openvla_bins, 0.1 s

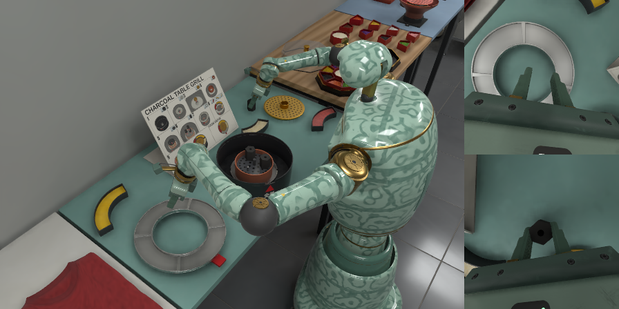R 90 -234 1898, -35 63 70, 27 -65 71, 33. L -188 142 1322, -38 65 65, 11 -67 73, 34. Base. Camera 1130, 0 -74 -67

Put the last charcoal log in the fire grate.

128 125 120 128 126 126 0 128 128 128 128 128 128 79 128 128 128
